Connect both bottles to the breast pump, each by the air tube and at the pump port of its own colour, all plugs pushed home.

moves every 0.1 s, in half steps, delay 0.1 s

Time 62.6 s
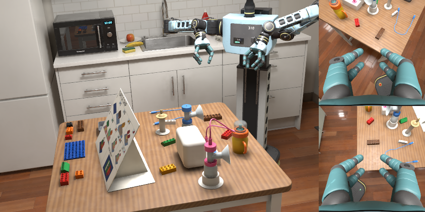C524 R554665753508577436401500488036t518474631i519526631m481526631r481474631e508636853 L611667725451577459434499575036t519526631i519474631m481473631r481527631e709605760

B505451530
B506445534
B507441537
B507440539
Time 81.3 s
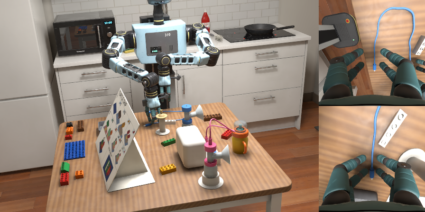C524 R481724695502600501542500409023t518480631i519519630m481518630r481482630e425652746 L495710735500600500503500400036t519526631i519474631m481473631r481527631e564664771

R502520504 L439526491
L464514495
hold
Rr500499500 L494502500
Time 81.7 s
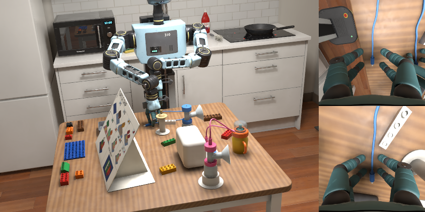C524 R481727695502600501541500409026t518479631i519521631m481521631r481480631e426653747 L485714733500600500505500400036t519526631i519474631m481473631r481527631e552664770

Rt500505500i500495500m500496500r500504500
hold
Rt500506500
Rt500506500i500495500m500496500r500504500
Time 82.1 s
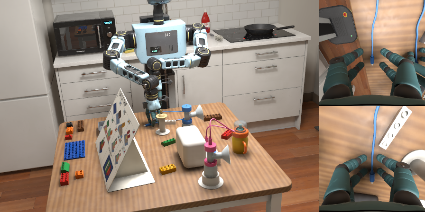C524 R481727695502600501541500409018t518483631i519517631m481519631r481482631e426653747 L485715733500600500505500400036t519526631i519474631m481473631r481527631e552664770

Rt500505500i500495500m500496500r500504500
Rt500506500m500496500r500504500
Rt500506500i500495500m500496500r500504500
Rt500506500i500495500m500495500r500504500
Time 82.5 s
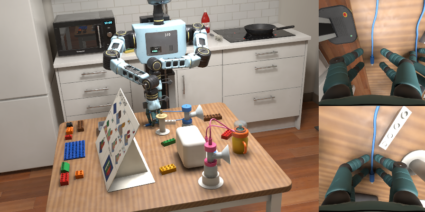C524 R481727695502600501541500409007t518489631i519512631m481517631r481485631e426653747 L485715733500600500505500400036t519526631i519474631m481473631r481527631e552664770

Rt500506500i500495500r500504500
Rt500506500i500495500m500501500r500499500
Rt500507499i500494499
Rt500503499i500497499m500499500r500501500
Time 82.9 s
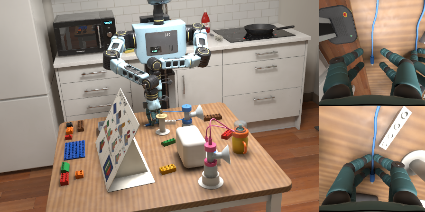C524 R481727695502600501541500409001t518494632i519510632m481515631r481487631e426653747 L485715733500600500505500400036t519526631i519474631m481473631r481527631e552664770

Rt500506497i500491496m500492498r500507498
Rt500509495i500486494m500487496r500513496
Rt500510495i500485494m500488496r500512496
hold
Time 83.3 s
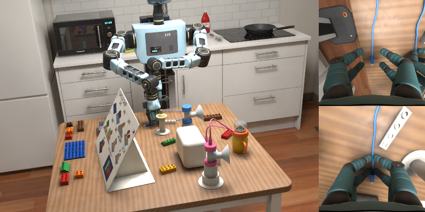C524 R481727695503600502541500409000t518494632i519510632m481511630r481492630e426653747 L485715733500600500505500400036t519526631i519474631m481473631r481527631e552664770

Ri500486494
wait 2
L501510501t500499499i500502499m500503499r500497499
L503520500500500497500t500495499i500508498m500508498r500492498
L503536500501500496500t500499500i500502500m500502500r500498500
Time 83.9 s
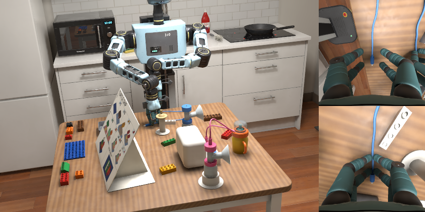C524 R481727695503600501541500409000t518494632i519510632m481511630r481493630e426654747 L485716733500600500505500400035t519526631i519475631m481475631r481525631e552665770

L503544500500500494500t500497500i500505499m500505499r500494499
L501548501t500498501i500501501m500501501r500499501
L501544501t500498500i500503500m500503500r500497500
L500536503i500500501m500500501r500500501
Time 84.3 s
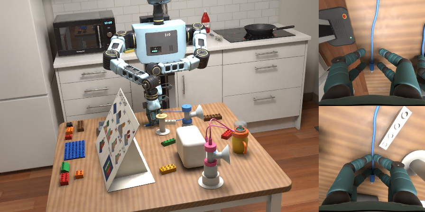C524 R481727695503600502541500409000t518494632i519510632m481511630r481493630e426654747 L485723733502600500505500400027t519522631i519479630m481479631r481521631e550667771

L501528501t500497499i500504499m500504499r500495499
Lt500499500i500499500m500499500r500501500
hold
L501504501i500498501m500498501
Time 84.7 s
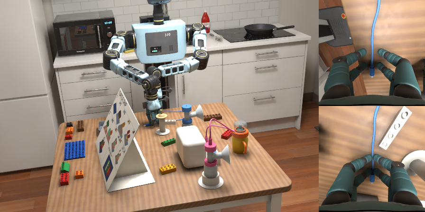C524 R481727695503600501541500409000t518494632i519510632m481511630r481493630e426653747 L485727733502600500505500400024t519520631i519480630m481481630r481519630e549668772

Lt500496501i500503501m500503501r500497501
hold
Lt500495500i500505500
Lt500494500i500505500m500505500r500495500
Lt500494500i500505500m500505500r500494500
